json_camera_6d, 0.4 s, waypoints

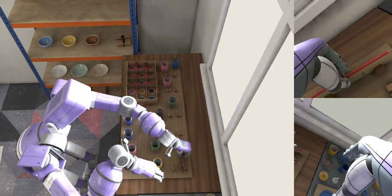R 2 332 1164, 2 56 83, 99 11 -10, 96, tips 15 -12 123, 21 106 124, 4 106 125, -13 107 122. L 211 330 1525, 2 57 82, -100 3 0, 2, tips 15 -37 124, 24 -54 126, 6 -53 126, -10 -40 66. Base. Camera 1506, -2 -56 -83
{"right": {"position": [0.002, 0.332, 1.164], "rotation": [0.151, -0.820, 0.553, 0.988, 0.115, -0.100], "gripper": 0.096, "thumb": [0.015, -0.012, 0.123], "index": [0.021, 0.106, 0.124], "middle": [0.004, 0.106, 0.125], "ring": [-0.013, 0.107, 0.122]}, "left": {"position": [0.211, 0.330, 1.525], "rotation": [0.024, 0.823, -0.567, -1.000, 0.029, -0.001], "gripper": 0.002, "thumb": [0.015, -0.037, 0.124], "index": [0.024, -0.054, 0.126], "middle": [0.006, -0.053, 0.126], "ring": [-0.010, -0.040, 0.066]}, "base": [0.000, 0.000, 0.000]}

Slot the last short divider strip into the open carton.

{"right": {"position": [0.002, 0.332, 1.164], "rotation": [0.151, -0.819, 0.554, 0.988, 0.114, -0.101], "gripper": 0.096, "thumb": [0.015, -0.012, 0.123], "index": [0.021, 0.106, 0.124], "middle": [0.004, 0.106, 0.125], "ring": [-0.013, 0.107, 0.122]}, "left": {"position": [0.210, 0.319, 1.510], "rotation": [0.020, 0.825, -0.564, -1.000, 0.028, 0.004], "gripper": 0.000, "thumb": [0.017, -0.053, 0.118], "index": [0.022, -0.046, 0.122], "middle": [0.005, -0.045, 0.121], "ring": [-0.010, -0.040, 0.063]}, "base": [0.000, 0.000, 0.000]}
